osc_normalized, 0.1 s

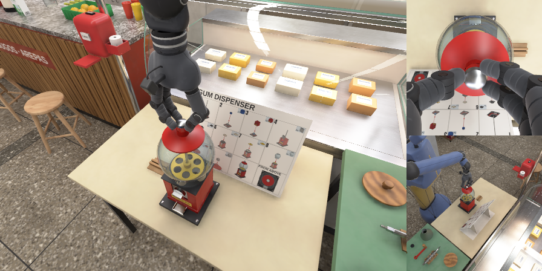R 660 -102 374, -1 0 -100, 31 95 0, 19, tips 0 -22 176, 15 16 176, -15 22 178. Base. Camera 328 -245 709, 65 18 -74, 24 -97 -2

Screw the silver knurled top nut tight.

[0.000, 0.000, 0.000, 0.001, 0.000, -0.125, 0.97, 0.000, 0.006, 0.000, 0.000, 0.000, 0.000, 0.000, 0.000, 0.000, 0.000, 0.000, 0.000]
